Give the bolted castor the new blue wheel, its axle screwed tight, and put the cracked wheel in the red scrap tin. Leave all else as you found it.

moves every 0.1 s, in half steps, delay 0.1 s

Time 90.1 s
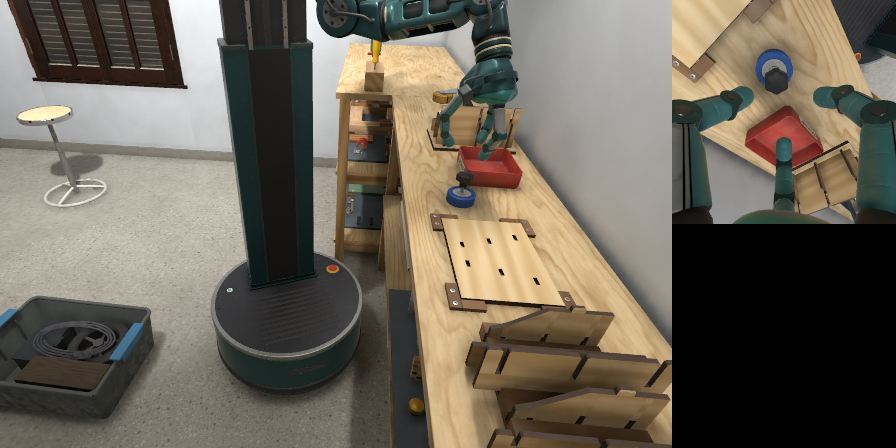C534 R570575434498600509471491595069t500456652i537521652m463521652e507527472

R512476595498488500500
R514490605498488500500
R512498609500490500500
R514500609500488500500
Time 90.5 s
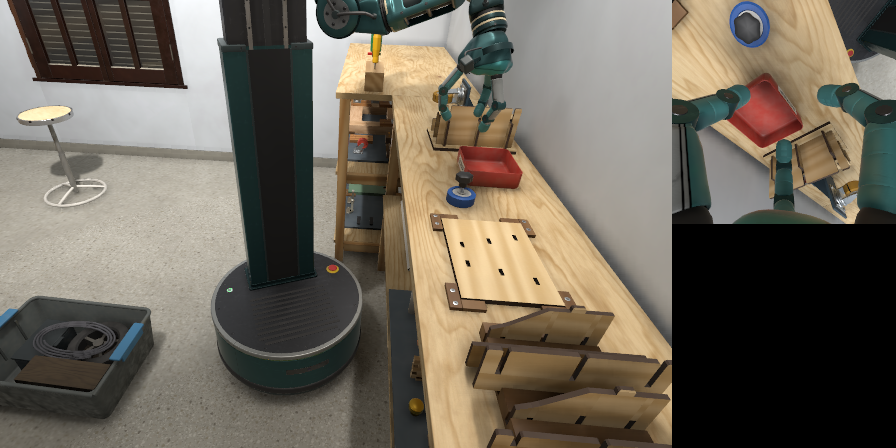C534 R573571454497600507463493593072t500456652i538522652m462522652e506529481

R514500609498488500500
R514500609498488498500
R512500609500488498500
R512500609500488498500
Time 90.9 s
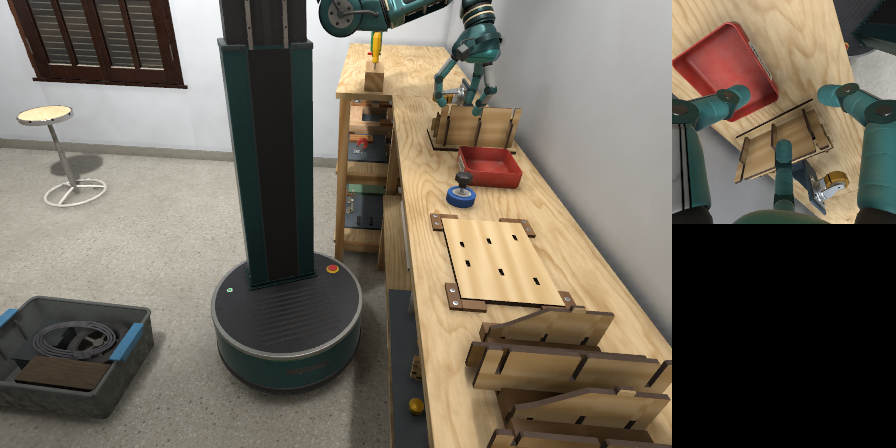C534 R576571477498600505455495589072t500456652i538522652m462522652e506529489

R514500609500488500500
R514500609500488500500
R514500609498488498500
R514500609498488498500
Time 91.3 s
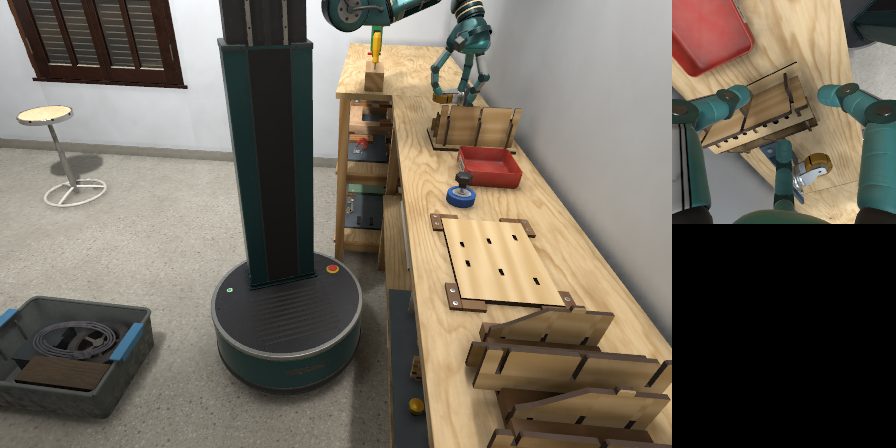C534 R579571497498600503449496586072t500456652i538522652m462522652e508527495

R513498611500488498500
R513498611500488498500
R514500609500488498500
R514500607500488498500
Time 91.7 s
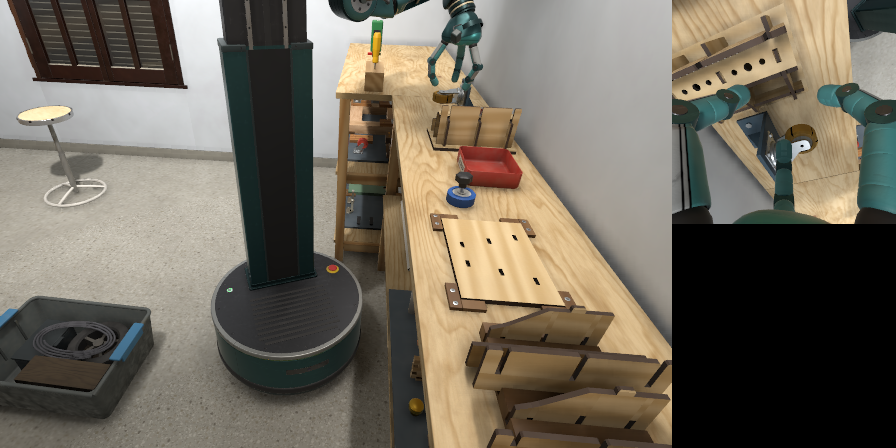C534 R581571520499600501441498581072t500456652i538522652m462522652e513523505

R512508597500488498500
R510520582500490498500
R505536554
R503546528500498500500
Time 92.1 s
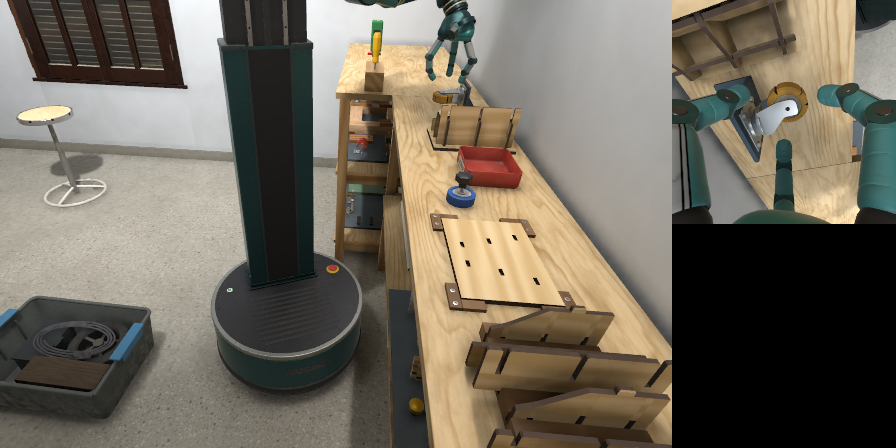C534 R584574542500600500435500576072t500456652i538522652m462522652e519514518

R502548510
R501544504
R500542500
R500536500
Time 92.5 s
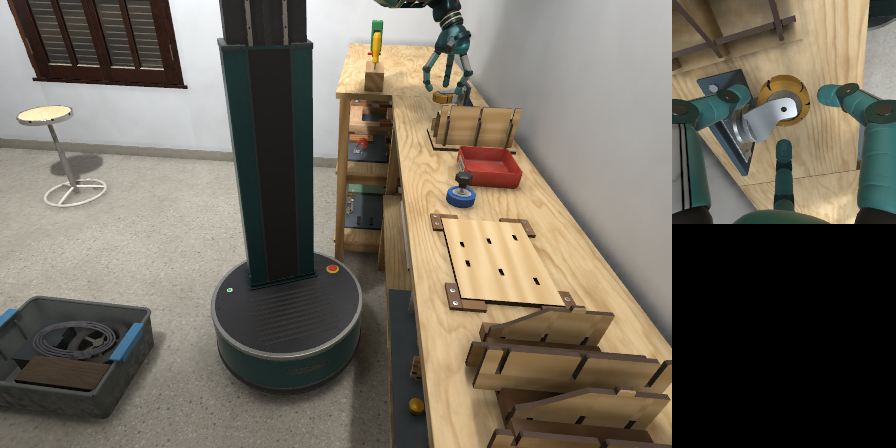C534 R584582544499600500434500575072t500456652i538522652m462522652e521512520

R500520500
hold
R500500498
R500500498
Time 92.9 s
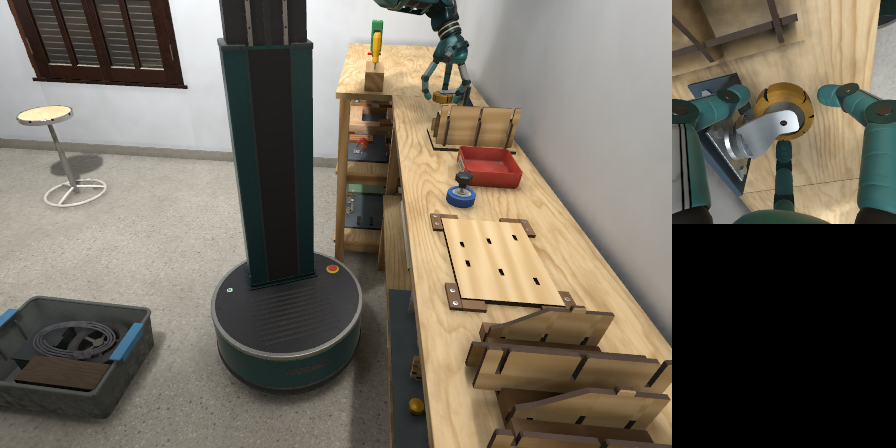C534 R585587545500600500434500575072t500456652i538522652m462522652e522511521

Rt500502500i498499500m502499500
R500500498t500504500i496498500m504498500
R500502498t500504500m504498500
Rt500504500i496498500m504498500
